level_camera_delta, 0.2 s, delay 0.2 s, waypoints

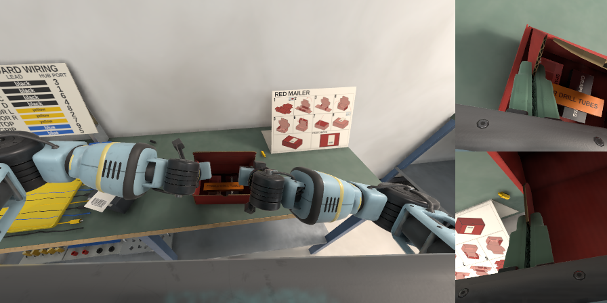R 91 444 354, 2 63 78, -100 -6 7, 2. L -108 443 351, -3 75 67, 99 -7 13, 2. Base. Head -1 45. Camera 589, 0 71 71, 100 0 0

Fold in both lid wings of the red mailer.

R500522485523500502498 L503522485523500500498 B500500500 E499500
